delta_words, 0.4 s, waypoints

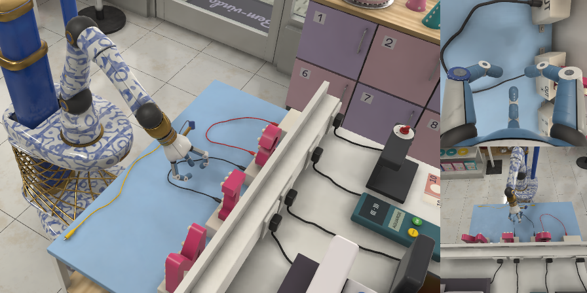R 12 1148 980, 56 82 -8, 31 -30 -90, 40, tips 0 -28 132, 25 14 133, -24 14 132. Base. Camera 1225, 6 72 69, 100 -8 0

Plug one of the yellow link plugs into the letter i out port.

R left 39 down 4 away 80 ccw 28 tipleft 1t500500500i499500500m499500500 B500500500
